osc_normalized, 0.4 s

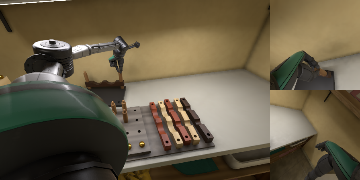R 463 -95 333, 0 0 -100, 100 0 0, 96, tips 15 -12 123, 21 106 124, 4 106 125, -13 107 122, -28 104 102. L 409 756 157, 1 4 -100, -9 -99 -5, 3, tips 14 -35 124, 24 -52 126, 6 -55 125, -10 -42 59, -21 -41 54. Base. Head 56 33. Camera 81 71 520, 44 70 -57, 82 -57 -6

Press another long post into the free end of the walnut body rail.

[-0.001, -0.002, 0.000, 0.000, 0.000, 0.000, -1.00, 0.000, 0.000, 0.000, 0.000, 0.000, 0.000, 0.000, 0.000, 0.000, 0.000, 0.000, 0.000, 0.000, 0.000, 0.000, -0.011, 0.007, -0.069, 0.000, 0.000, 0.000, 0.99, 0.012, -0.002, -0.001, 0.000, 0.000, 0.000, 0.000, 0.000, 0.000, 0.000, 0.000, 0.000, 0.000, 0.000, 0.000, 0.000, 0.000, 0.000, 0.000, 0.000]
